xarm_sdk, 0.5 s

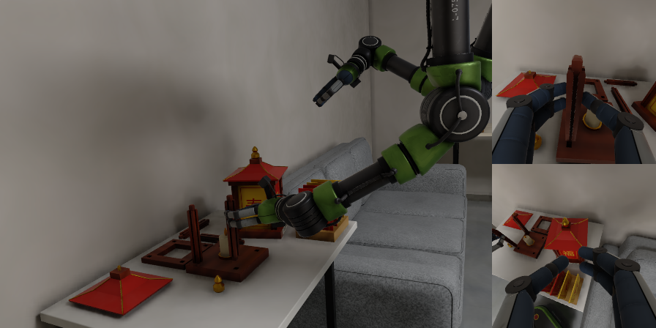R 600 -47 1216, 54 54 -64, 71 -71 0, 13, tips 0 -16 145, 12 14 146, -12 14 146. L 506 403 970, 91 37 -20, 38 -92 0, 14, tips 0 16 145, 12 -15 146, -12 -15 146. Base. Camera -312 1000 1299, 77 -61 -19, -63 -77 -8
right.set_servo_cartesian([599.6, -47.3, 1216.4, -180.0, -49.9, 44.9])
right.set_gripper_position(87)
right.move_thumb(0.0, -15.8, 145.3)
right.move_index(11.5, 14.3, 146.4)
right.move_middle(-11.5, 14.3, 146.4)
left.set_servo_cartesian([506.2, 403.5, 969.7, 179.4, -78.3, 23.0])
left.set_gripper_position(95)
left.move_thumb(0.0, 16.1, 144.8)
left.move_index(11.5, -15.2, 146.0)
left.move_middle(-11.5, -14.9, 146.3)
base.move(0.0, 0.0, 0.0)

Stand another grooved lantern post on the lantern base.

right.set_servo_cartesian([599.5, -47.3, 1216.4, -180.0, -49.9, 44.9])
right.set_gripper_position(89)
right.move_thumb(0.0, -15.7, 145.0)
right.move_index(11.5, 14.7, 146.6)
right.move_middle(-11.5, 14.7, 146.6)
left.set_servo_cartesian([507.0, 403.6, 959.1, 178.4, -78.3, 24.3])
left.set_gripper_position(0)
left.move_thumb(0.0, 0.0, 138.1)
left.move_index(11.5, -1.4, 140.2)
left.move_middle(-11.5, 0.8, 139.6)
